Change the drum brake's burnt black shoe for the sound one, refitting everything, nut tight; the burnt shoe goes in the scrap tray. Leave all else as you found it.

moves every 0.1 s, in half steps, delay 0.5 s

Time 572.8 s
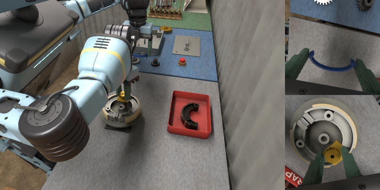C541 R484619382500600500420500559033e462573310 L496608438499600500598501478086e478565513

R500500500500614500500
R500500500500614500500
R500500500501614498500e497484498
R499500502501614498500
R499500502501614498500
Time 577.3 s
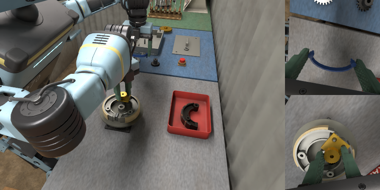C541 R484619382500600500568500574032e461568309 L496608438499600500598501478086e478564513

R500500500500384500500
R500500500500394500500e502508501
R500500500500434500500
R500498500500476500500
R500498500
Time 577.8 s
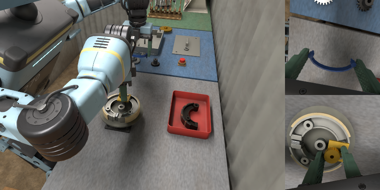C541 R484619382500600500468500595032e462572310 L496608438499600500598501478086e478564513

hold
R500500500500508500490
R500500500500548500500
R500500500500590500500e498490499
R500500500501610498500
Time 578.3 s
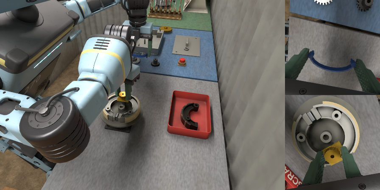C541 R484619382500600500413500549032e462574310 L496608438499600500598501478086e478565513

R500500500501616498494
R500500500500614500500e499486502
R500500500500614500500
R499500502501616498500
R499500502501616498500e499488502
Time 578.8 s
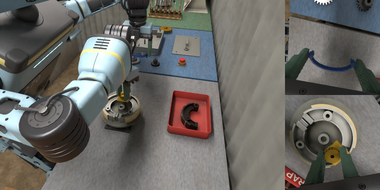C541 R484619382500600500434500575027e462573310 L496608438499600500598501478086e478564513

R499500502501616498500
R499500502501614498500
R501500503501616498500e498488499
R501500503501616498500
R501500503501620498500e497484501
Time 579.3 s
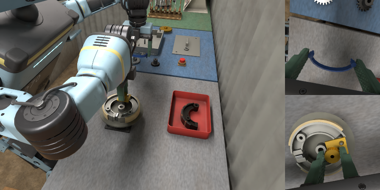C541 R484619382500600500535500594027e461570309 L496608438499600500598501478086e478564513

R501500503502620497500
R501500503502620497500e496480502
R501500503501620498500
R502500501499620497500
R502500501499622497500e496480502
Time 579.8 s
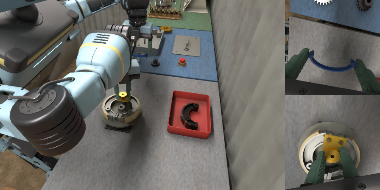C541 R484619382499600500599501513027e461567309 L496608438499600500598501478086e478564513

R502500501499622497500
R502500501499620497500e495476504
R502500501501620498500
R502500501501620498500
R502500501499620497500e493476503
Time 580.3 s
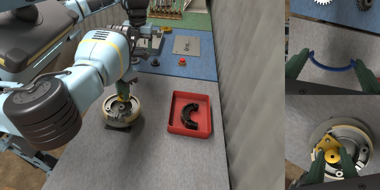C541 R484619382499600500555500417027e460563309 L496608438499600500598501478086e478564513

R502500501500620496500
R502500501501566498510
R502500501500470500505
R501500498500404500500e504514498
R500500500500384500500
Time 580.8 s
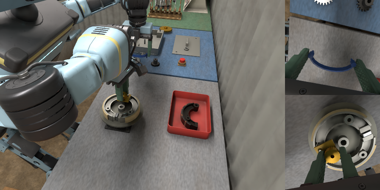C541 R484619382499600500448500415027e459557310 L496608438499600500598501478086e478564513

R498500499500380500500
R500502500499380502500e505522496
R500502500499380502500
R502500501499380502500e504516500
R500500500499380502500
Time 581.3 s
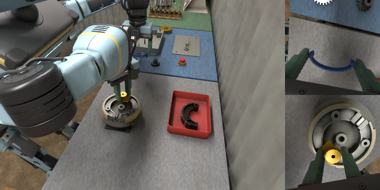C541 R484619382500600500434500425032e459556311 L496608438499600500598501478086e478564513

R500498500499380502500e503512499
R500500500499380502500
R500500500500380500500
R500502500500380500500e503514502
R498500499499380502500
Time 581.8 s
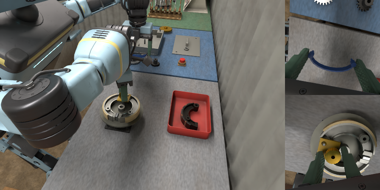C541 R484619382500600500539500408032e460562310 L496608438499600500598501478086e478564513

R500500500499380502500e502508501
R500500500500384500500
R500500500500386500500
R500500500499386502500e503514502
R500500500499386502500
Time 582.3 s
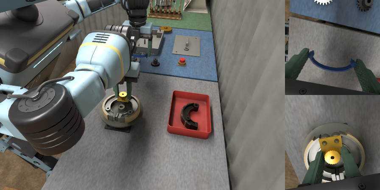C541 R484619382500600500600500495032e461566309 L496608438499600500598501478086e478564513

R500500500500386500500e502508504
R500500500500384500500
R500500500500386500500
R500500500499386502500e502506504
R500500500499384502500
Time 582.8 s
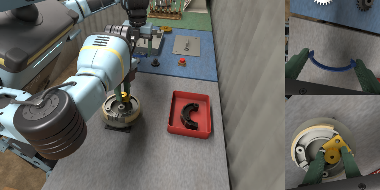C541 R484619382500600500550500586032e461570309 L496608438499600500598501478086e478565513

R500500500500392500500
R500500500500432500500
R500500500
R500500500500496500500
hold
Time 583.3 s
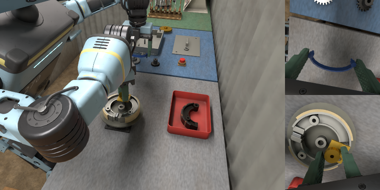C541 R484619382500600500449500586032e462572310 L496608438499600500598501478086e478565513

R500500500
R500500500500510500490e498492499
R500500500500548500500e499488502
R500500500501590498500
R500500500501610498500
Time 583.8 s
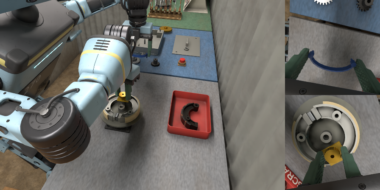C541 R484619382500600500413500549032e462574310 L496608438499600500598501478086e478565513

R500500500500614500500e498488499
R500500500500614500494
R500500500501614498500
R499500502501616498500e499488502
R499500502501616498500
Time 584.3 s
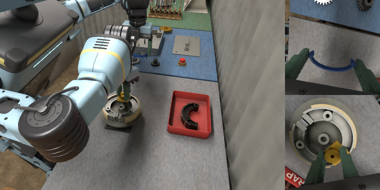C541 R484619382500600500435500576027e462573309 L496608438499600500598501478086e478564513

R499500502501614498500
R501500503501614498500e499488502
R501500503501614498500
R501500503501614498500e496482500
R501500503501616498500
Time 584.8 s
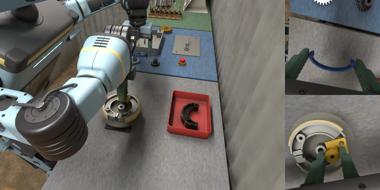C541 R484619382500600500535500594027e461570309 L496608438499600500598501478086e478564513

R501500503502618497500
R501500503502620497500e496482500
R501500503501620498500
R502500501501620498500
R502500501499620497500e496480502
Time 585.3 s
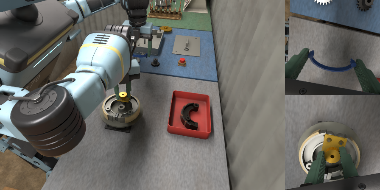C541 R484619382499600500599501515027e461567310 L496608438499600500598501478086e478564513

R502500501499622497500
R502500501499622497500
R502500501499620497500e496482502
R502500501501620498500
R502500501501620498500e493476503
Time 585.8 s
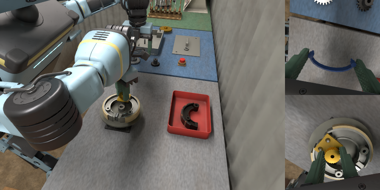C541 R484619382499600500557501418027e460563309 L496608438499600500598501478086e478565513

R502500501501620498500
R502500501499576497510
R502500501499482497505
R502500501501408498500e504514498
R500502500499382502500
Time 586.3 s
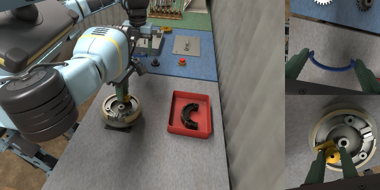C541 R484619382500600500450500413027e459558310 L495608438499600500598501478086e478564513

R499502497499380502500
R500500500499380502500e503518495
R500500500499380502500
R500498500499380502500e502512497
R500500500499380502500
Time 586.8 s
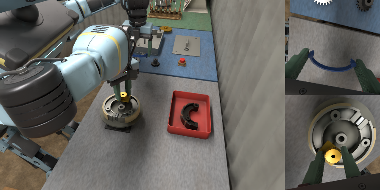C541 R484619382500600500432500426032e459557310 L496608438499600500598501478086e478564513

R500500500499380502500
R500502500499380502500e504520498
R500500500499380502500
R500500500499380502500e501510498
R500500500500382500500
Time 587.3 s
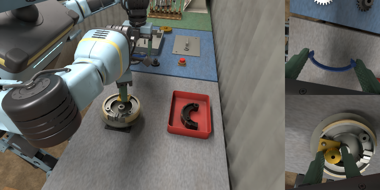C541 R484619382500600500537500407032e460562310 L496608438499600500598501478086e478564513

R500500500500386500500
R500500500499386502500e502508501
R500500500499386502500
R500500500499386502500
R500502500499386502500
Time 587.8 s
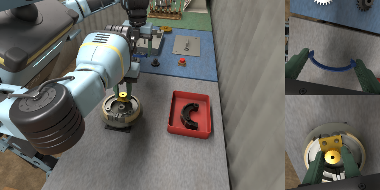C541 R484619382500600500600500493032e461566310 L496608438499600500598501478086e478564513

R500500500500384500500e502510501
R500500500500384500500
R500500500499386502500e502506501
R500500500499386502500
R500498500500386500500e499506497
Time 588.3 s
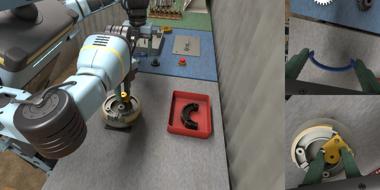C541 R484619382500600500554500584032e461570309 L496608438499600500598501478086e478564513

R500498500500390500500
R500502500499424502500
R500502500499468502500
hold
hold
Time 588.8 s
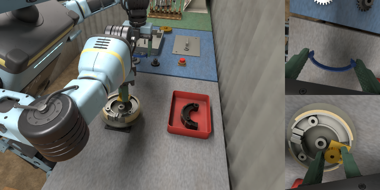C541 R484620382500600500452500588032e462573310 L496608438499600500598501478086e478565513

R500500500501546498487
R500500500501592498500e498488499
R500500500501608498500
R500500500501608498500
R500500500501608498500e498490499
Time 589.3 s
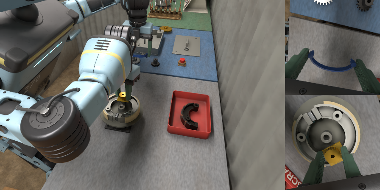C541 R484619382500600500413500549032e462574310 L496608438499600500598501478086e478564513

R500500500501608498490
R499500502501608498500
R499500502501610498500e499488502
R499500502501610498500
R499500502501608498500e498490499
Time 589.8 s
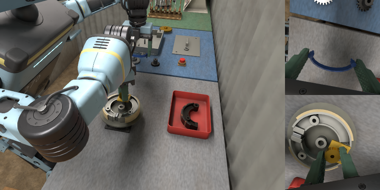C541 R484619382500600500467500595027e462572309 L496608438499600500598501478086e478564513

R501500503501606498500
R501500503501602498500e498484496
R501500503502578497500
R501500503502552497500
R501500503501540498500
